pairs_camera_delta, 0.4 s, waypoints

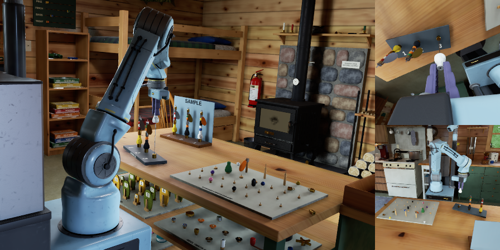R -121 -51 1475, -5 98 18, 45 19 -87, 11. Base. Camera 432, 6 -98 -19

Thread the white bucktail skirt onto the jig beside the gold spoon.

position x=-1 y=+19 z=+4 rotation rx=+0.0 ry=+0.0 rz=+0.0 grip=-2 | base forward=+0 left=-1 turn_left=+0.0
